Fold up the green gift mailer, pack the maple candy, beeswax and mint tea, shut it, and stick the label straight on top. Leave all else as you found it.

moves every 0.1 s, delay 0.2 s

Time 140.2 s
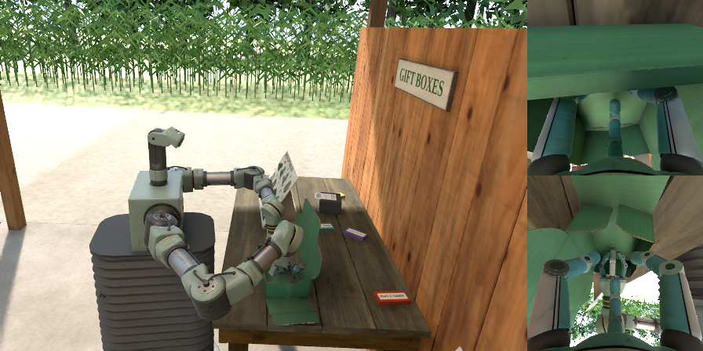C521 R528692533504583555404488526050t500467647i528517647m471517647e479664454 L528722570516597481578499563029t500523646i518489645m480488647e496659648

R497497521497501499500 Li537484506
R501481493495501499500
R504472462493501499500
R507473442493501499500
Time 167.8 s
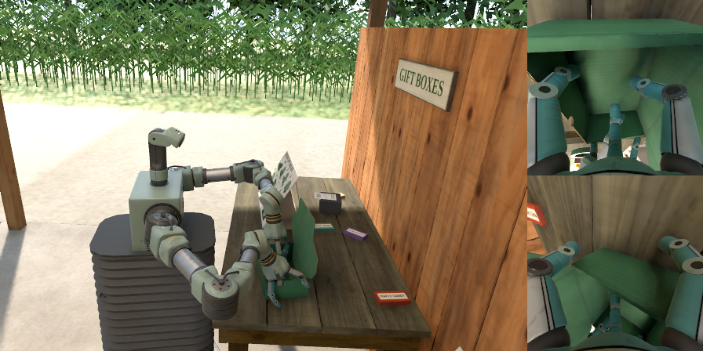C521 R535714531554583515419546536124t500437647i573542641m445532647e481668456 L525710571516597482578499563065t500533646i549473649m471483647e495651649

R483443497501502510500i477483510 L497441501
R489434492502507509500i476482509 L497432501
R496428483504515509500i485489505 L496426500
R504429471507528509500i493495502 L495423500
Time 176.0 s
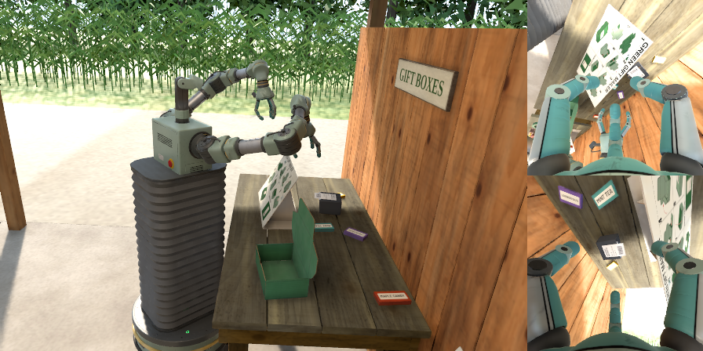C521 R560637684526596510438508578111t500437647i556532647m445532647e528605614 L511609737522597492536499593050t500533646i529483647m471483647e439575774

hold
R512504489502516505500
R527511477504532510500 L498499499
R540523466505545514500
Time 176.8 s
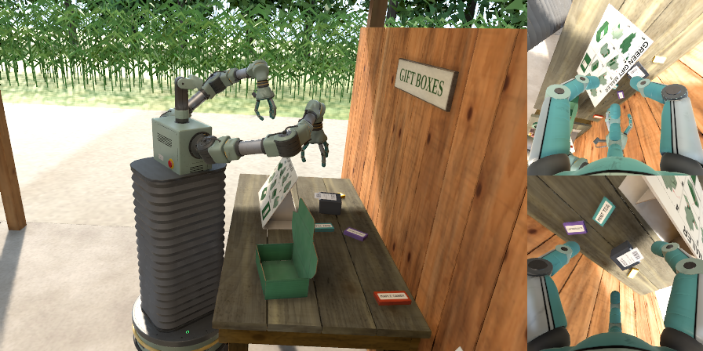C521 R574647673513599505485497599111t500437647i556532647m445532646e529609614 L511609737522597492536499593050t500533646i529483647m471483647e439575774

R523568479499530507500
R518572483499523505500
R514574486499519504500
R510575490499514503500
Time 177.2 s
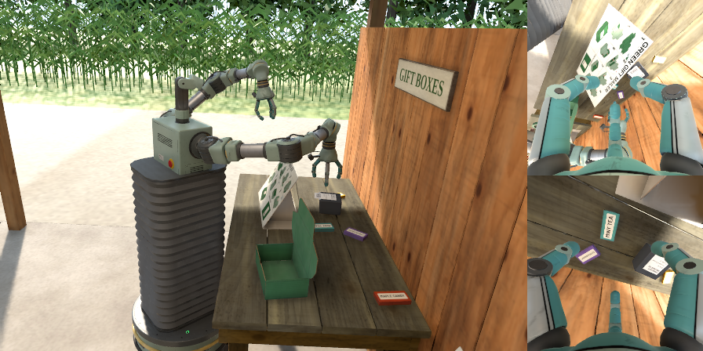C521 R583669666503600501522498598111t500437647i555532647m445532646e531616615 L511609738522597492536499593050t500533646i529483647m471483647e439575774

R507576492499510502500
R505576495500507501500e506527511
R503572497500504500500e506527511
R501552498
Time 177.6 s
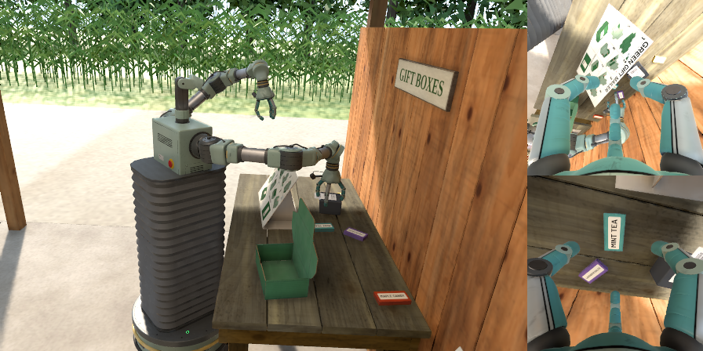C521 R586690664500600500534500594111t500437647i555532647m445532646e532624617 L511609737522597492536499593050t500533646i529483647m471483647e439575774

R499528499500501499500
hold
L497498500
R498498500
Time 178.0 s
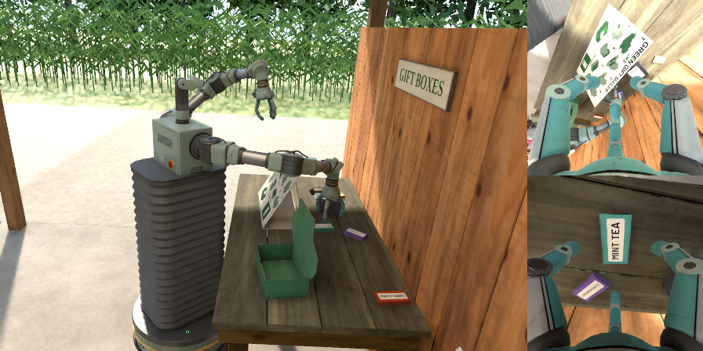C521 R587707663500600500537500593111t500437647i555532647m445532646e534631619 L511609738522597492536499593050t500533646i529483647m471483647e439575774

hold
R499505501t500502500i496497500m505497500
R499518502
R498528503t500503500i496498500
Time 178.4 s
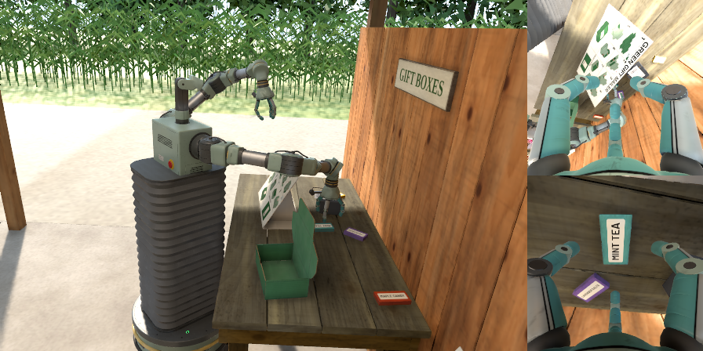C521 R587707663500600500537500593109t500437647i555531647m446531646e533631619 L511609738522597492536499593050t500533646i529483647m471483647e439575774

R498533502t500503500i495498500m505497500
R498531501t500503500i495498500
R498529500t500503500i496497500m505497500
R498523500t500504500i496497500m505497500
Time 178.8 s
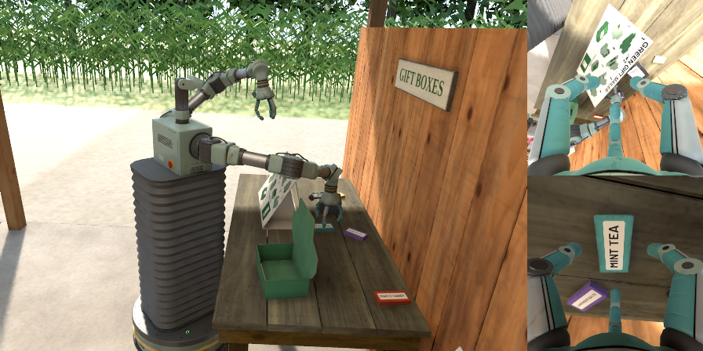C521 R587717664500600500537500593098t500441647i549528647m453528646e534635621 L511609738522597492536499593050t500533646i529483647m471483647e439575774

Rt500504500i496497500
Rt500504500i495498500m504497500
Rt500504500i495498500m504497500
Rt500504500i496498500m504497500
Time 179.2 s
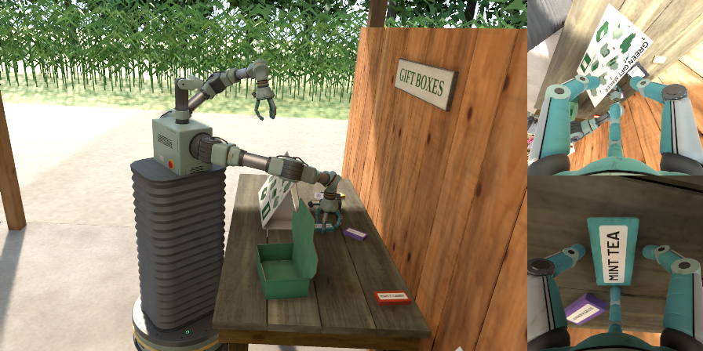C521 R587723664500600500537500593087t500445647i544525646m457525646e534638623 L511609738522597492536499593050t500533646i529483647m471483647e439575774

Rt500505500i496497500m504498500
Rt500505500i496497500m504498500
Rt500505500i496497500m504498500
Rt500505500i496498500m504498500
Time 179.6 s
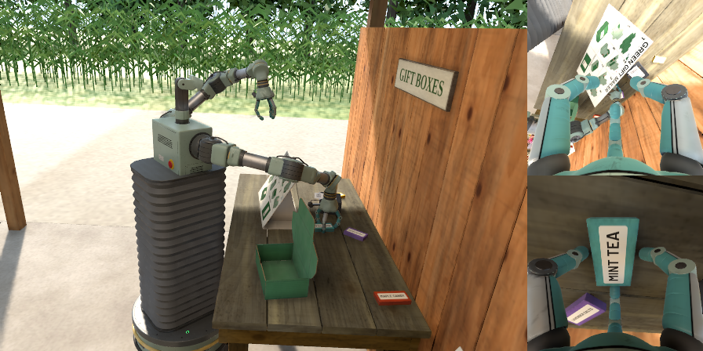C521 R587723664500600500537500593076t500451647i539522647m462522646e534638623 L511609738522597492536499593050t500533646i529483647m471483647e439575774

Rt500505500i496498500m504498500
Rt500505500i496498500m504498500
Rt500505500i496498500m504498500
Rt500505500i496498500m504497500
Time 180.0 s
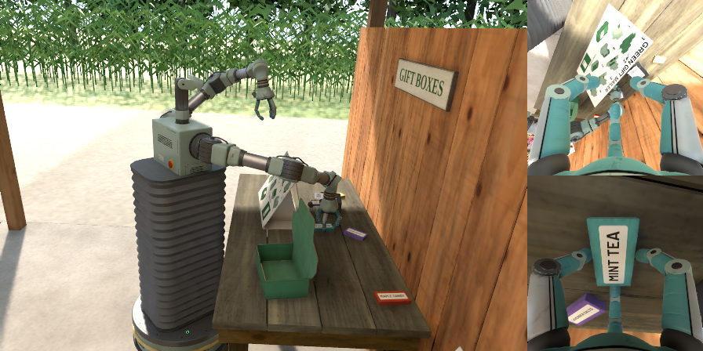C521 R587723664500600500537500593065t500457647i535520647m466520647e534638623 L511609738522597492536499593050t500533646i529483647m471483647e439575774

R499497501t500501500i498499500m502499500
Rt500504499i493496498m506496498
Rt500508498i489493497m511494497
Rt500509498i489493497m511494497
hold
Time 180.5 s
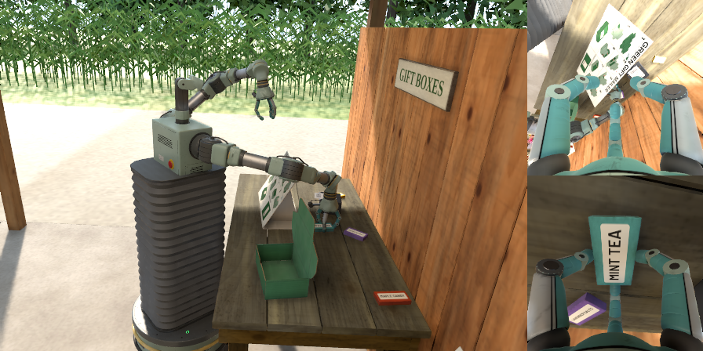C521 R587723664500600500537500593061t500459647i533519646m468518646e535638623 L511609738522597492536499593050t500533646i529483647m471483647e439575774

hold
R498483500i490493497
R498468497
R497452487500501500500
R495445474
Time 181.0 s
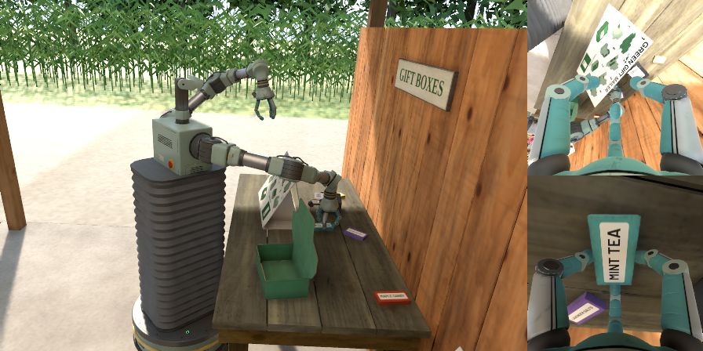C521 R587720664500600500537500593059t500460646i532519646m470518646e534637622 L511609738522597492536499593050t500533646i529483647m471483647e439575774

R491442458500503500500
R485442448500506500500
R476444445500510500500e472482452
R466445448500514501500
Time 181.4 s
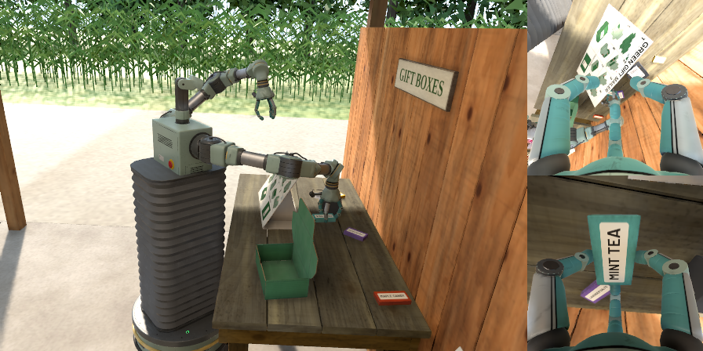C521 R586703653501600500539500592059t500460646i532519646m470518646e530630610 L511609738522597492536500593050t500533646i529483647m471483647e439575774

R453449456500520501500
R442453464500525501500
R432461473499530500500
R425467481499534500500
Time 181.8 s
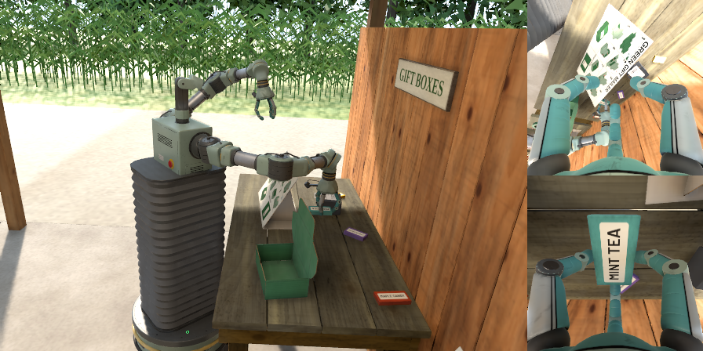C521 R574687638500600500556500583059t500460646i532519646m470518646e518627593 L511609738522597492536499593050t500533646i529483647m471483647e439575774

R420476487499537501500
R417483490500540501500i491492497m508494497
R416491489500542501500
R417498484500544501500e449515470
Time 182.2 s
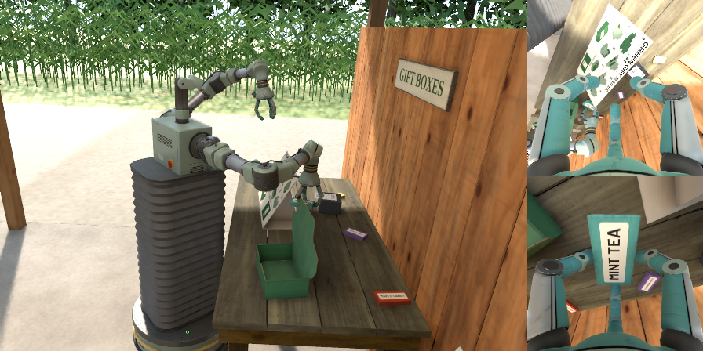C521 R551678631501600500583499556059t500460646i532518646m470518646e505632579 L511609738522597492536499593050t500533646i529483647m471483647e439575774

R421506474500545501500e439514469
R428512463500544501500e429516469
R442518449500540501500e419517471
R457521437500535501500e420519479
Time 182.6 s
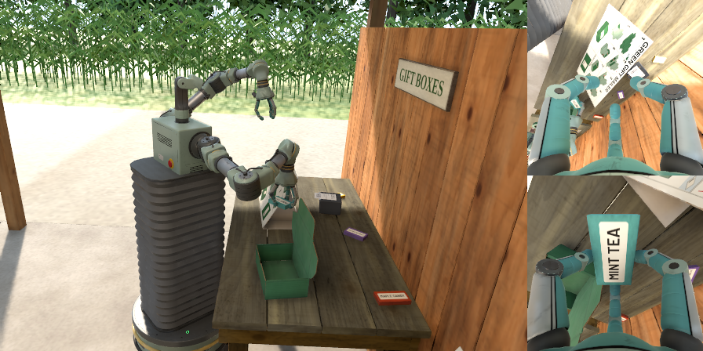C521 R526679623501600500599499512059t500459646i533518646m470517646e486637568 L511609738522597492536499593050t500533646i529483647m471483647e439575774

R474521428500528501500e427524487
R488521423500522501500e440527494
R500520421500516500500e456525499
R508519420499511500500e472519501
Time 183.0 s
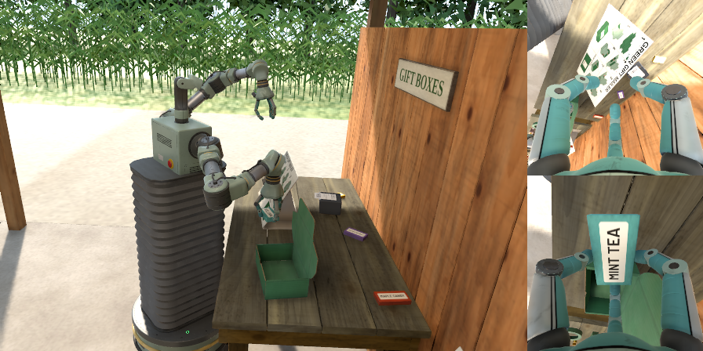C521 R517686602500600500598500478059t500459646i533518646m470517646e462645561 L511609737522597492536499593050t500533646i529483647m471483647e439575774

R513517420499508500500e487518503
R517515420499505500500e502520505
R520514420499504500500e514521506
R521513425e521514505
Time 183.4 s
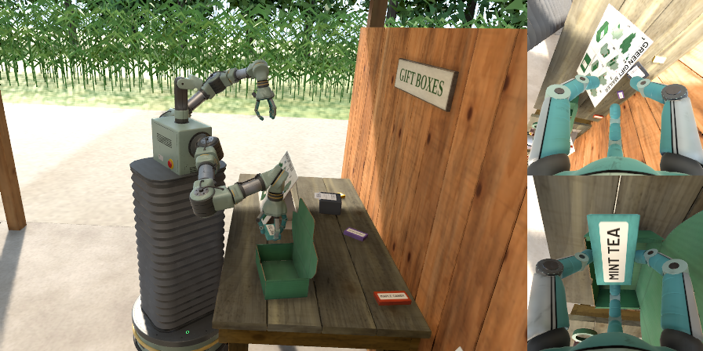C521 R521692577500600500594500467059t500459646i533518646m470517646e455651562 L511609738522597492536499593050t500533646i529483647m471483647e439575774

R516509445e519506503
hold
hold
hold
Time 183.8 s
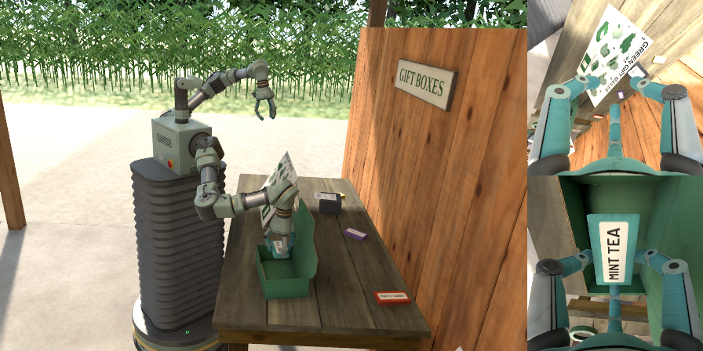C521 R527696557499600501594501465059t500459646i533518646m470517646e459654563 L511609737522597492536499593050t500533646i529483647m471483647e439575774

hold
hold
Rt500509498i491492497m507495498
R500499500
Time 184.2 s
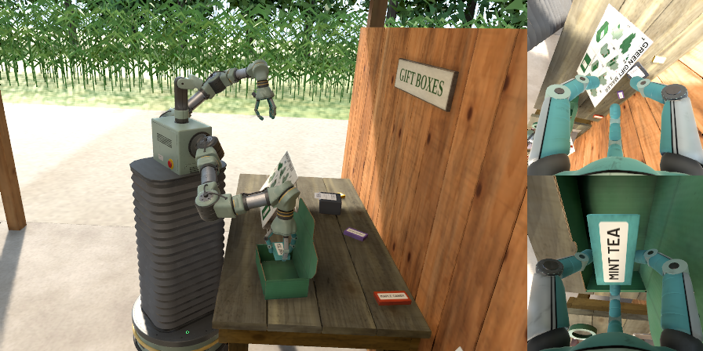C521 R528696557500600499594500465059t500459646i533518646m470517646e460654563 L511609738522597492536499593050t500533646i529483647m471483647e439575774

R500499500
R500499500
hold
hold
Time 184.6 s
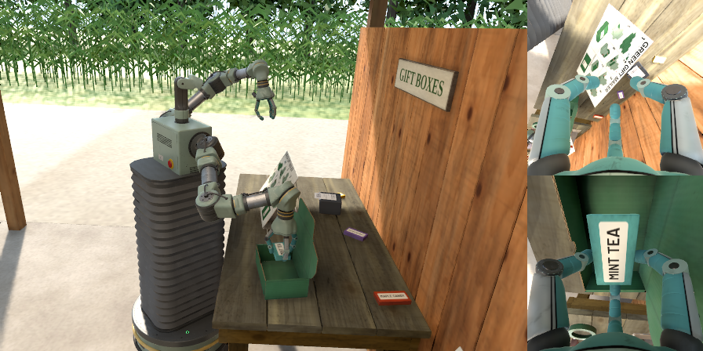C521 R528696557500600499594500465059t500459646i533518646m470517646e460654563 L511609738522597492536499593050t500533646i529483647m471483647e439575774

hold
R500512501
R501527501
R501541501e504534512
R500546501t500510498m506495499e504540515
R499546501e504541517
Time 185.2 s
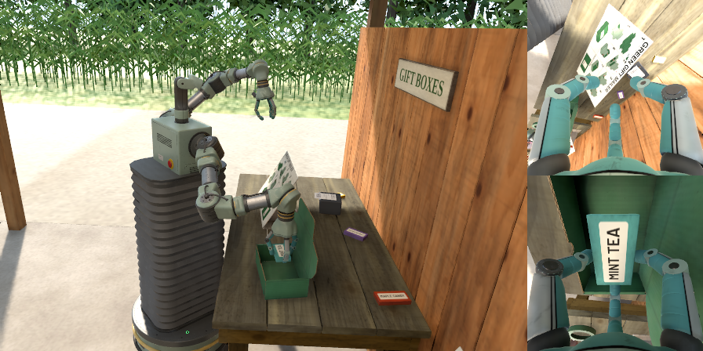C521 R528699557500600499594500465059t500459646i533518646m470517646e460656564 L511609738522597492536499593050t500533646i529483647m471483647e439575774

R499544501e504538517
R498537500
R499528500
R498516500
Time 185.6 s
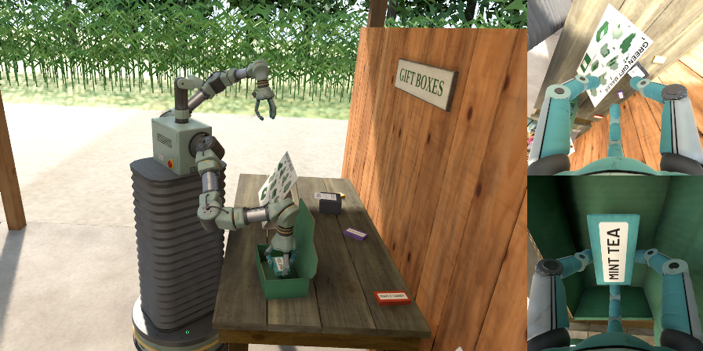C521 R529714557500600500594500465059t500460646i533518646m470517646e461668569 L511609738522597492536499593050t500533646i529483647m471483647e439575774

R499507501
hold
hold
hold
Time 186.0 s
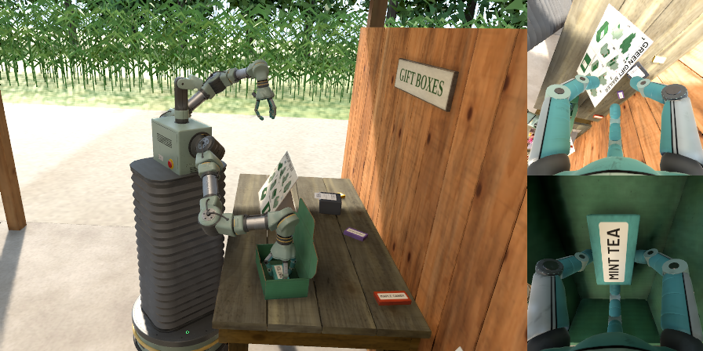C521 R529722557500600499594500465059t500460646i533518646m470517646e461674571 L511609738522597492536499593050t500533646i529483647m471483647e439575774

hold
hold
R498498500
R497498500
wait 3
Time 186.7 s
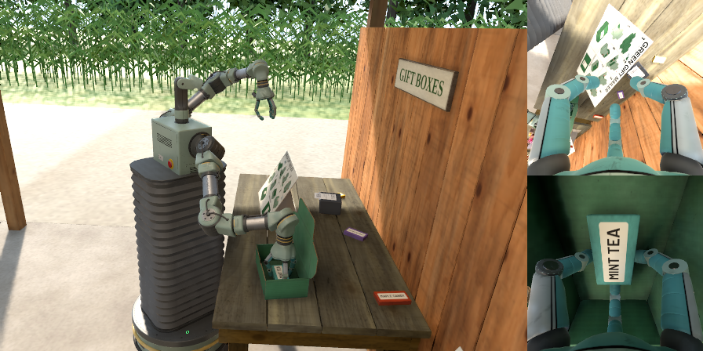C521 R529722557500600499594500465059t500460646i533518646m470517646e460674571 L511609738522597492536499593050t500533646i529483647m471483647e439575774

hold
Rt500505499i495496499m503497499 Lt500509500i507496500m492496500
Rt500499500i499500500m501500500 Lt500517500i514492500m485491500
Rt500498500i501501500m499501500 Lt500522500i519489500m481489500
Rt500498500i503501500m498502500
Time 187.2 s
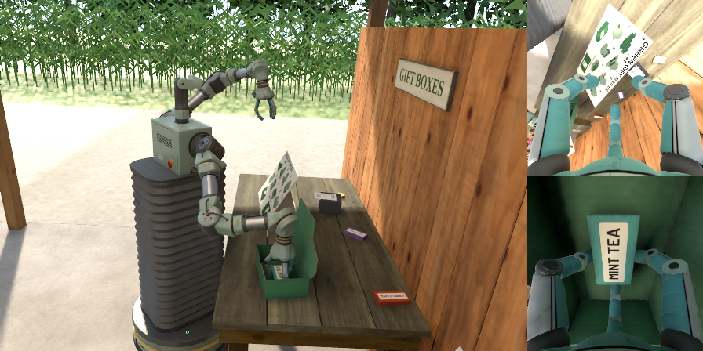C521 R528722557500600499594500465060t500459647i533518646m469517646e460674571 L511609738522597492536499593066t500542647i535480647m465480647e439575774

Rt500497500i503501500m496502500
Rt500493500i507504500m490506500
Rt500492500i508505500m489506500
Rt500496500i507505500
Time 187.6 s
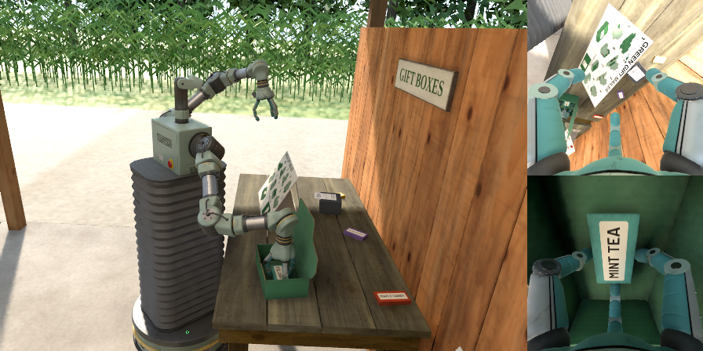C521 R528722557500600499594500465070t500454647i537520647m465520647e460674571 L511609738522597492536499593097t500557647i549472647m451472647e439575774

hold
hold
R499491500
R499477500e502486493
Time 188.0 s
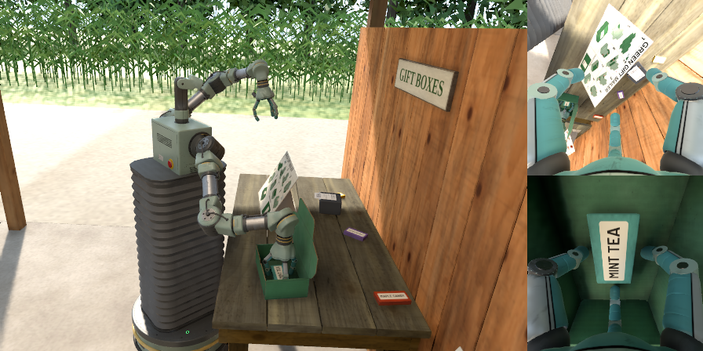C521 R528722557500600499594500465084t500450647i543525647m457525647e460674571 L511609738522597492536499593097t500557647i549472647m451472647e439575774

R499463500e502476488
R499455500500499500500e502469486
R498452501e502465485
R498451501e502461485
